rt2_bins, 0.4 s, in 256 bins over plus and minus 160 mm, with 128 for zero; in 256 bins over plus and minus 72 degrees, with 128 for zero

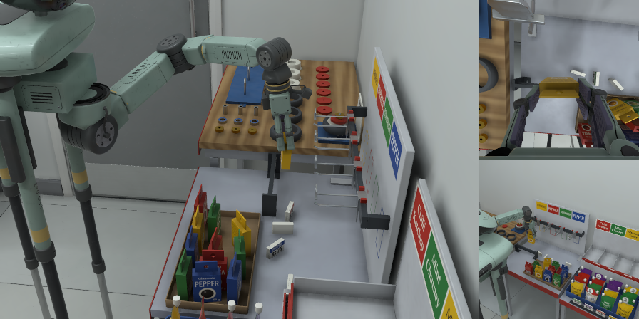R 734 120 215, 16 1 -99, 10 -100 1, 63. Base. Camera 767 -1146 918, -11 85 -52, 99 12 0

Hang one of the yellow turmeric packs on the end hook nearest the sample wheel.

0 160 153 134 128 128 121 129 128 128 128
